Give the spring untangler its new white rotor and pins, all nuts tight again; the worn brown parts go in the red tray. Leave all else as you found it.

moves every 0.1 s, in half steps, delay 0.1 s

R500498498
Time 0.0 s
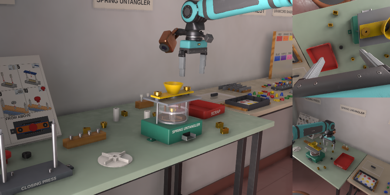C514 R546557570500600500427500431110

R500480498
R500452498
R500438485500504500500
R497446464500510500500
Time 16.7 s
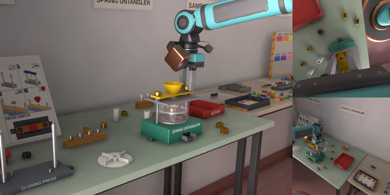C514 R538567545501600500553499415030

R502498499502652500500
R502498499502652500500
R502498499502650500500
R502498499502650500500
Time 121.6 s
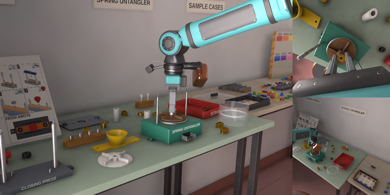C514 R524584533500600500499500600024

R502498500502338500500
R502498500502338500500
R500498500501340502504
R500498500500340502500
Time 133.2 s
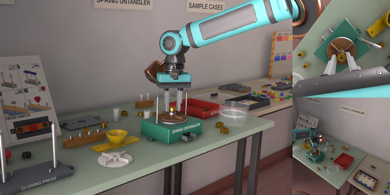C514 R525583533500600499400500492031

R502498499500652500500
R502498500500652500500
R502498500500652498500
R500498500500652500500
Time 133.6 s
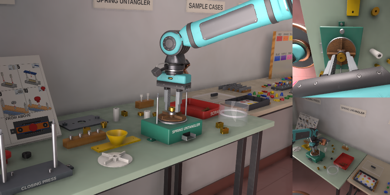C514 R525583533499600500418500557031

R500498498500646500500
R500496498500608500500
R502496499498558500487
R502496500498486500500
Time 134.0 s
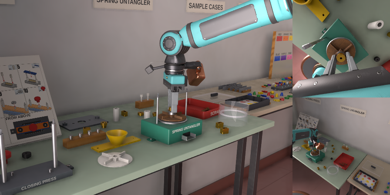C514 R525583533500600500488500599031

R502496500500424500500
R502496500500380500500
R502496500500358500493
R502496500500350500504
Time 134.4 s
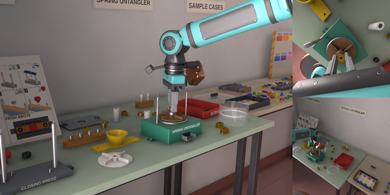C514 R525583533500600500470500595023

R502496500500348500500
R502496500500348500500
R502496500500348500500
R502496500500348500500
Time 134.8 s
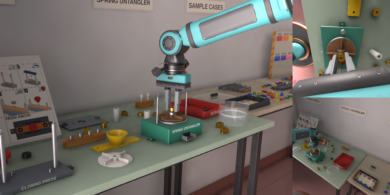C514 R525583533500600500412500547023

R502496500500348500500
R502496500500348500500
R502496500500348502500
R502498500500348502500
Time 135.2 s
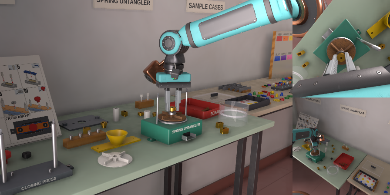C514 R525583533500600500402500480023

R502498500500348502500
R502498500500348500500
R504498501500348500500
R504498501500348500500
